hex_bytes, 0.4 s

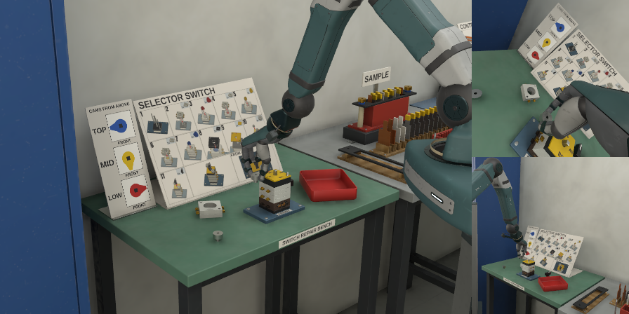R 52 633 1544, 0 100 0, -74 0 67, 10, tips 15 29 124, 15 62 125, 6 45 62. Base. Camera 757, 0 36 93, 100 0 0

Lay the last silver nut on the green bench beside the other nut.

C3B9969E48027FD606FFF800800800800800800800800800800800800
